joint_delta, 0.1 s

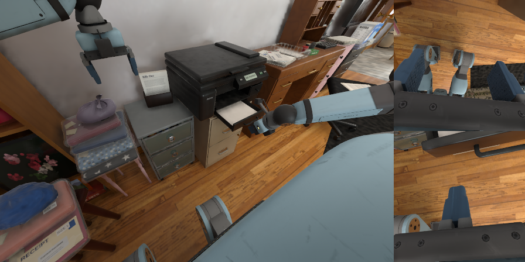R joints 48 104 -82 136 -139 40 -121, 364 -499 60, 51 0 -86, -1 -100 0, 0. L joints 102 8 -84 78 100 -100 72, 598 -48 343, 0 0 -100, 0 -100 0, 94. Torso joints 72. Camera 135 -42 511, 58 -36 -73, -53 -85 0

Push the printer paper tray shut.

R498445453484358503609500 L500501500501500500501500
